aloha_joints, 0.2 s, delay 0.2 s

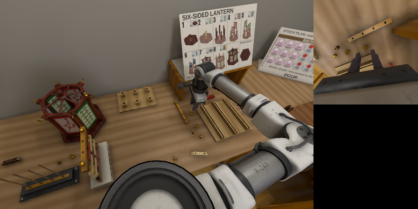R joints 73 86 -98 101 -95 83 -69, 709 -191 83, -1 0 -100, 99 13 -1, 30. Torso joints 681. Base. Head 0 52. Camera 245 0 685, 62 0 -79, 0 -100 0
[1.268, 1.503, -1.704, 1.759, -1.657, 1.457, -1.200, 0.27, 0.681, 0.000, 0.000, 0.000, 0.001, 0.908]

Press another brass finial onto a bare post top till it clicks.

[1.275, 1.490, -1.721, 1.753, -1.684, 1.438, -1.218, 0.27, 0.675, 0.000, 0.000, 0.000, 0.000, 0.906]
